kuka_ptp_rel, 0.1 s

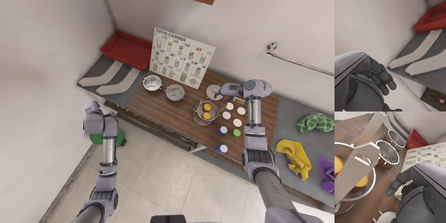R joints 25 23 81 53 -85 -63, 567 -350 154, 9 -4 -99, 48 88 1, 36, tips 15 11 124, 24 81 126, 5 43 74, -11 40 66, -27 37 59. L joints 0 6 106 -26 -64 39, 499 379 175, 20 15 -97, -80 -55 -25, 32, tips 15 -23 124, 23 -71 125, 5 -70 125, -13 -70 122, -33 -71 109. Torso joints 569. Base. Camera 216 -2 856, 36 -1 -93, -3 -100 0

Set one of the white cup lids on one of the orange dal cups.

R: PTP_REL {A1 -1.50, A2 1.80, A3 -1.57, A4 2.44, A5 1.65, A6 -0.73}
R: GRIP(35.8)
L: PTP_REL {A1 0.02, A2 0.08, A3 -0.01, A4 0.05, A5 -0.01, A6 0.01}
L: GRIP(32.3)
